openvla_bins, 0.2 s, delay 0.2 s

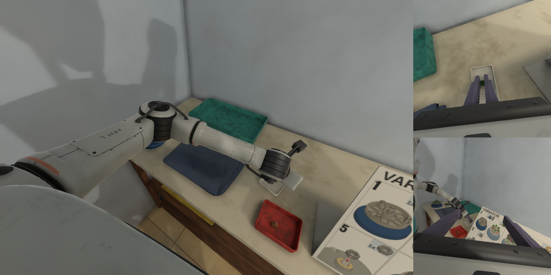R 401 215 35, -11 -59 80, 99 -9 7, 128. L 280 139 556, 47 29 83, 65 53 -55, 13. Base. Head 26 44. Camera 529, 0 -72 -69

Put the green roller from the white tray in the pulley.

128 128 128 128 128 128 255 97 112 132 123 101 98 15 128 128 128 128 128
